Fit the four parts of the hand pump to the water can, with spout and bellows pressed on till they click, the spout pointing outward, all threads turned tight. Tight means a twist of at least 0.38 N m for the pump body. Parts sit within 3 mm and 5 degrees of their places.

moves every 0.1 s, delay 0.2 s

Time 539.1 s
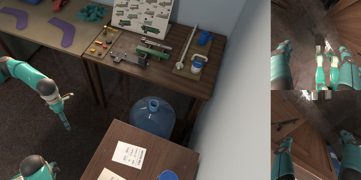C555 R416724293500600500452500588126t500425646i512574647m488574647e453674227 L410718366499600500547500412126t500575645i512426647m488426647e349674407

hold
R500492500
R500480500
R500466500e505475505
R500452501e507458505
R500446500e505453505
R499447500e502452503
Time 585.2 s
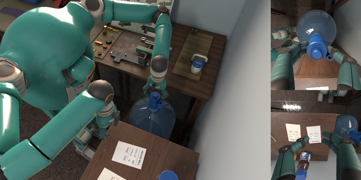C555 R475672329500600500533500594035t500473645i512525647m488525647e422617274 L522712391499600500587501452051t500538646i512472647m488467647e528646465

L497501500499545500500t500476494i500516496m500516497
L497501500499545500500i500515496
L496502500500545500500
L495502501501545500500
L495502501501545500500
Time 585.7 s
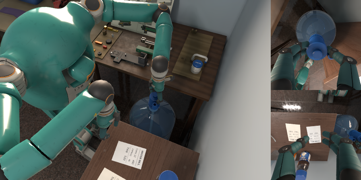C555 R475672329500600500533500594035t500473645i512525647m488525647e422617274 L523713391500600499526499403046t500536645i512475646m488471646e528644465

L495502502500545501500
L494502503500545501500
L494503504501545500500
L494503505501545500500
L495503506501545501500
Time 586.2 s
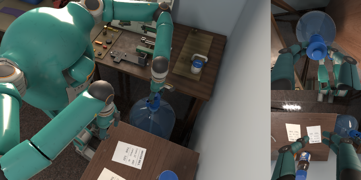C555 R475672329500600500533500594035t500473645i512525647m488525647e422617274 L523713390500600499444499417046t500536645i512475646m488471646e529643464

L495502507502545501500
L496503508502545500500
L497503508501544500500
L498503509502544500500
L499503509502544500500
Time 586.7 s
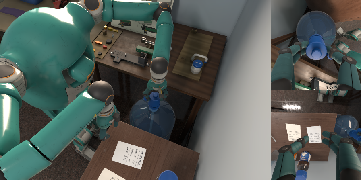C555 R475672328500600500533500594035t500473645i512525647m488525647e422617274 L523713389500600498400500496046t500535645i512473647m488470647e529641463

L500503509502544500500
L501504509502544500500
L502503508502543500500
L503503508502541500500t500480494i500519494m500519495
L503503507501537499500
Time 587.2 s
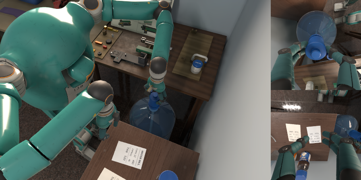C555 R474672329500600500533500594035t500473645i512525647m488525647e422617274 L521713389500600498425501566046t500534645i512472647m488468647e529639463

L504503506501528499500
L504503506502517500500
L504502505502507500500
hold
L504502505501500499500
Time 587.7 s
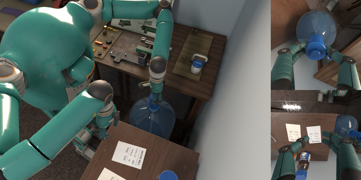C555 R474672329500600500533500594035t500473645i512525647m488525647e422617274 L521713390499600499484501599046t500533645i512471647m488467647e530638463

hold
hold
L503501502501499500500t500488498i500512498m500512498
L504501504t500498500i500502500m500502500
Lt500501500i500499500m500499500
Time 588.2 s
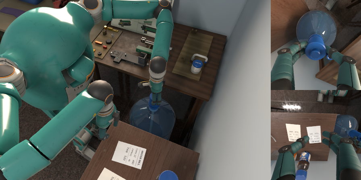C555 R474672329500600500533500594035t500473645i512525647m488525647e422617274 L521713390499600498487501599046t500533645i512471647m488467647e530638463

L504500504t500502500i500498500m500498500
L504489503501498500500t500504500i500498500m500498500
L504479502501494500500t500507500i500493500m500495500
L503481502501478500500t500511500i500491499m500493500
L501491501501462500500t500507500m500496500
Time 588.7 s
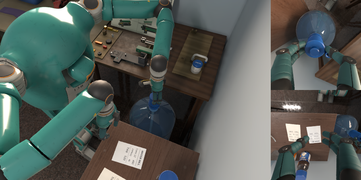C555 R475672329500600500533500594035t500473645i512525647m488525647e422617274 L522710390499600499485501599054t500535645i512465647m488463647e530637464

L500497500500452500500t500502500i500497499
L500499500500447500500
L500500500500447500500i500501500
L500500500500446500500e500501499
L501500500500446500500
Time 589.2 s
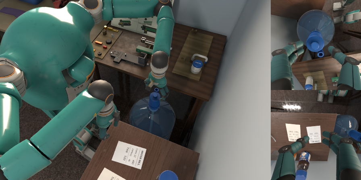C555 R475672329500600500533500594035t500473645i512525647m488525647e422617274 L522706391500600500425500566067t500543645i512459646m488458647e530636465

L501500500500446500500
L500501500500446501500
L501501500500447500500
L501500500500447500500
L501500500500446500500e500501500
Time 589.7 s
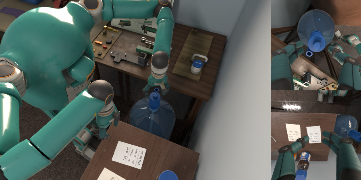C555 R475672329500600500533500594035t500473645i512525647m488525647e422617274 L522706391499600500408499460066t500542645i512459646m488458647e529638465

L500500500500446500500
L501500500500446500500
L500500501500446500500
L501500500500446500500
L500500500500447500500
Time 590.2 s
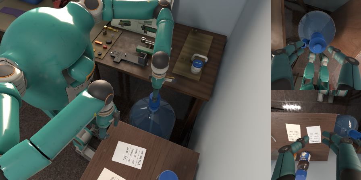C555 R475672329500600500533500594035t500473645i512525647m488525647e422617274 L523706391500600500487500401066t500542645i512459646m488458647e529639465

L500500500500447500500
L500500500500446500500e500501499
L501501500500446500500
L501500500500447499500
L501501500500447499500
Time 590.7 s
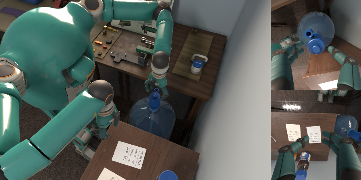C555 R475672329500600500533500594035t500473645i512525647m488525647e422617274 L523706391500600501578501438066t500542645i512459646m488458647e529642465

L501505500500451500500
L500510501500458500500
L500514500500471500500
L500516500500483500500
L500511500500493500500
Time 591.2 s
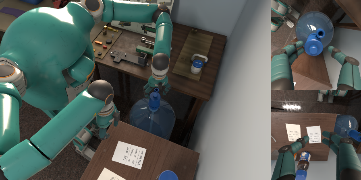C555 R475672329500600500533500594035t500473645i512525647m488525647e422617274 L523708391500600501599500516066t500542645i512459646m488458647e528646465

L500504500500498500500
hold
hold
hold
L498500498
L495500496
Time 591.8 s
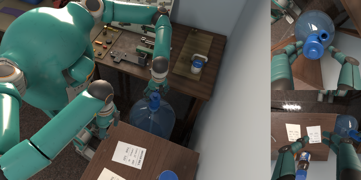C555 R475672329500600500533500594035t500473645i512525647m488525647e422617274 L523713391500600501595500532066t500542645i512459646m488458647e528648465

hold
hold
hold
L498500499t500495500i500505500m500505499
L496500497500501500500
L496500496t500495500i500505500m500505500
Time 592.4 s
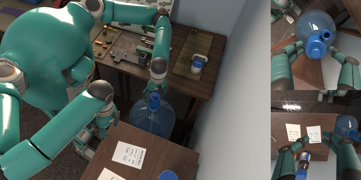C555 R475672329500600500533500594035t500473645i512525647m488525647e423617274 L522713390500600501595500532066t500542645i512459646m488458647e528649464

Lt500499500i500505500m500505500
L498500499t500500501i500505500m500505500
Li500505500m500505500
Li500505500m500505500
Lt500500499i500505500m500505500
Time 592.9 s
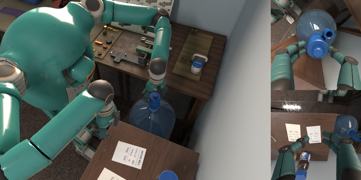C555 R475672329500600500533500594035t500473645i512525647m488525647e423617274 L521713389500600501595499531057t500540645i512465646m488465646e528649462

L500501500500504500500t500500499i500505500m500505500
L500501500500513500500i500505500m500505500
L500500500500524500500i500505500m500504500
L500500500500534500500i500501500m500504500
L501500500500540500500m500504500
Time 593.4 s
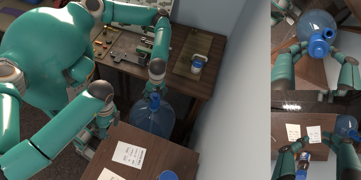C555 R475672329500600500533500594035t500473645i512525647m488525647e423617274 L521713389500600501598500522052t500542645i512473647m488473646e528649462

L501501500500543500500m500504500
L501501500501544500500t500492500i500507499m500505499
L501501501501544500500t500483498i500514497m500510497
L502501501500544500500t500477495i500520494m500515494
L503501500500543500500t500480496i500521494m500516495
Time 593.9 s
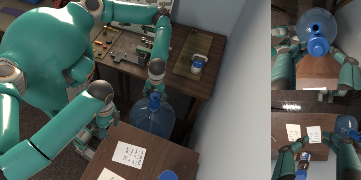C555 R475672329500600500533500594035t500473645i512525647m488525647e422617274 L520713389500600501590500457051t500542645i512471647m488476647e528647462

L503502499500543500500t500479495i500524493m500518494
L503501498500544500500
L503501497500544500500t500481496
L503500496499544500500
L503500495499544500500
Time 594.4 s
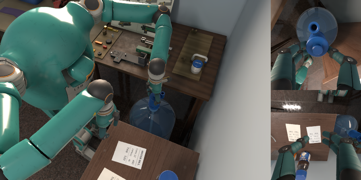C555 R474672329500600500533500594035t500473645i512525647m488525647e423617274 L520714390500600502521502402045t500536645i512471647m488477646e529645462

L502500494499542500500
L502499493499532500500
L501500492498521500500i500527492m500521493
L500500492498515500500
L500499491498514500500t500481495i500524493m500519494
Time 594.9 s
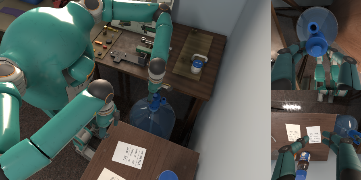C555 R475672329500600500533500594035t500473645i512525647m488525647e423617274 L521714391500600503449503414045t500535645i512469647m488475647e529642462

L500500491498515500500
L500500491498515500500
L499499491499512500500
L499499491499509500500
L499499490498508501500
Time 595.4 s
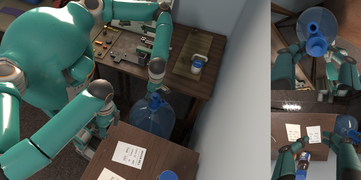C555 R475672329500600500533500594035t500473645i512525647m488525647e423617274 L521714391501600502427502432045t500534645i512469647m488475647e529642462

L499499490498507501500
L499499490498507500500
L498499490498508500500
L498499490498511501500
L498500490498513501500
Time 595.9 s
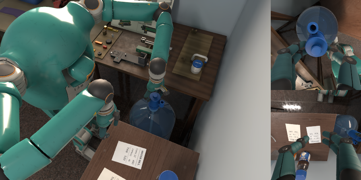C555 R475672329500600500533500594035t500473645i512525647m488525647e423617274 L521714391501600503418502442045t500534644i512468647m488474647e529641462

L498499490498514501500
L497499490498515501500
L497500490498515501500
L497499490498514501500
L496499490498514501500
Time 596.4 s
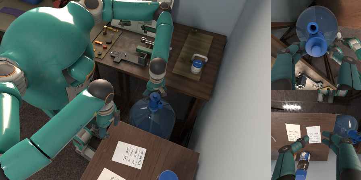C555 R475672329500600500533500594035t500473645i512525647m488525647e423617274 L521714391501600503408502460045t500534644i512468647m488474647e529641462

L496499489498515501500
L495499489498515501500
L495500489498514501500
L495500489498515502500
L494499490498515502500
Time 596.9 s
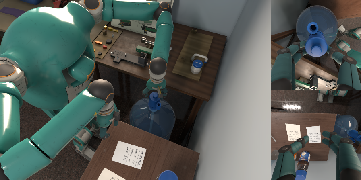C555 R475672329500600500533500594035t500473645i512525647m488525647e423617274 L522714391501600503401502485045t500534644i512468647m488474647e530640462

L494499490498514501500
L493499489498515501500
L493499489498515502500
L493500490498516502500
L492499490499520502500
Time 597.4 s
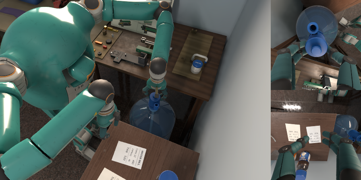C555 R475672329500600500533500594035t500473645i512525647m488525647e423617274 L523714391502600503401502514045t500534645i512468647m488474647e530640462

L492499490499525502500
L491500490499528502500
L490500491499529502500
L490500491499529503500
L489500492499529503500
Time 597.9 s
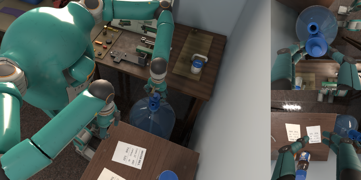C555 R475672329500600500533500594035t500473645i512525647m488525647e423617274 L523714391502600502411501546046t500534645i512469647m488474647e530639462

L490500493500529502500
L499499500500492500500
hold
hold
hold
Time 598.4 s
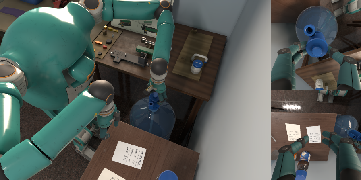C555 R475672329500600500533500594035t500473645i512525647m488525647e422617274 L524714390502600502432500574046t500535645i512470647m488475647e530638462

hold
hold
hold
L496500499500505500500
L496500499500511501500
L496500499500508501500
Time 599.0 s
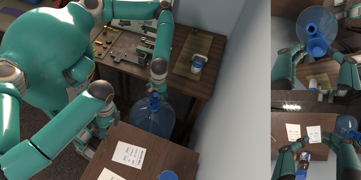C555 R475672329500600500533500594035t500473645i512525647m488525647e422617274 L524714390502600502429500570045t500535645i512470647m488476647e530638462

hold
Lm500517495
hold
hold
hold
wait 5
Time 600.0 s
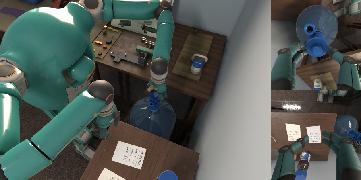C555 R475672329500600500533500594035t500473645i512525647m488525647e423617274 L524714390503600501436501577045t500535645i512470647m488476647e530638462

hold
hold
hold
hold
hold
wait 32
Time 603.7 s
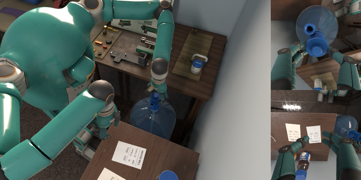C555 R475672329500600500533500594035t500473645i512525647m488525647e423617274 L525714390503600501436501577045t500535645i512470647m488476647e530638462

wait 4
L493500500501503501500
L493500500501504501500
hold
L492500500500502502500
hold
hold
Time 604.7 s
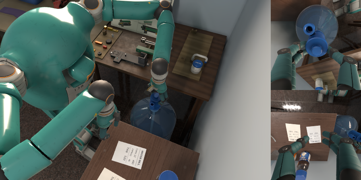C555 R475672329500600500533500594035t500473645i512525647m488525647e423617274 L525714390503600502438501578045t500535645i512470647m488476647e530638462

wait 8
L491499500t500484497i500522495m500516495
Lt500493499i500509498m500507498
Lt500501500i500500499m500499500
L492497500t500502500i500499500m500499500
L493487500t500504500i500499500m500499500
L496478501500498501500t500505500i500499500m500500499
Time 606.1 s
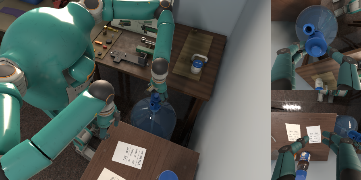C555 R475672329500600500533500594035t500473645i512525647m488525647e423617274 L525714390503600502438501578047t500534645i512467648m488473648e530638462

L503477507500487500500t500508500i500494499m500492498
L511482515500474500500t500505501m500490498
L520491521499461500500t500501500i500496499m500492499
L524498526498452500500t500499500i500500499
L526501529499447500500t500499500e494494527
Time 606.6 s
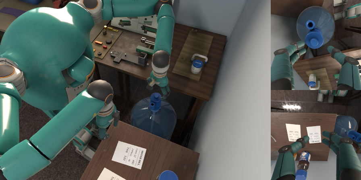C555 R474672329500600500533500594035t500473645i512525647m488525647e422617274 L526705393502600502424500565064t500542645i512460647m488462647e530633466

L526501529499446500500m500501500e493493525
L525501529499446500500e492495524
L526500529499446499500e492495522
L526501529499446499500e493496519
L526501528499447500500e493496517
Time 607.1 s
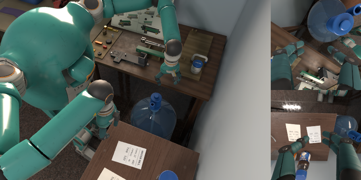C555 R475672329500600500533500594035t500473645i512525647m488525647e422617274 L540704409501600501404501472064t500541645i512460646m488460646e526630480

L526501528499446500500
L526500529499446500500
L525501530500446500500
L525501528500447500500
L526501528499446500500
